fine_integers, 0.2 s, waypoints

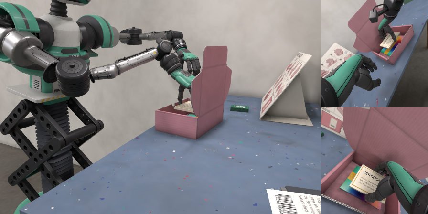R 602 105 865, 3 12 -99, 99 -12 2, 80, tips 15 -1 125, 22 93 126, 4 95 125, -12 94 122, -28 93 108. L 495 319 931, 8 -5 -100, -85 52 -10, 30, tips 15 -24 125, 21 -69 126, 4 -70 125, -12 -69 121, -28 -71 109. Base. Camera 904 -760 1089, -43 87 -25, 89 45 1
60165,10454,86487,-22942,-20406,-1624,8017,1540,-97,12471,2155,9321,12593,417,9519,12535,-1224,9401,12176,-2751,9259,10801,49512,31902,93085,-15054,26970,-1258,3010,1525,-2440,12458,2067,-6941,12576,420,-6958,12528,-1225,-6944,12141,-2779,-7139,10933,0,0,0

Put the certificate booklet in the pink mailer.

60095,10448,84176,-22950,-20401,-1642,6532,1593,2021,12554,2103,7806,12659,409,9388,12579,-1192,8980,12194,-2717,9278,10805,49499,31909,93092,-15054,26970,-1258,2988,1516,-2454,12457,2064,-6936,12577,417,-6964,12526,-1224,-6960,12145,-2788,-7082,10929,4,-23,-2
